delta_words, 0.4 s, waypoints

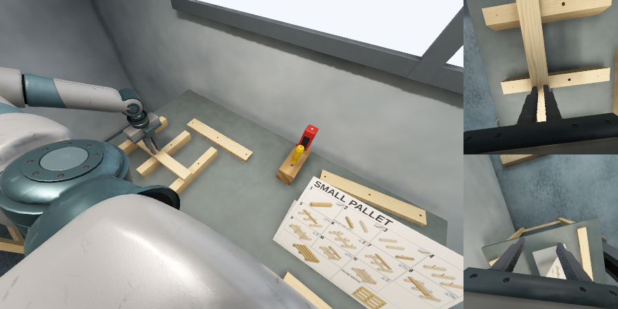R 656 452 -106, 0 100 0, -88 0 -48, 76. L -341 637 490, -1 100 1, 60 0 80, 15. Base. Head 37 54. Camera 730, 0 81 59, 100 0 0

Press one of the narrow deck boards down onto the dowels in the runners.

R down 1 tipaway 0 L left 84 down 1 away 63 tipaway 0 B500500500
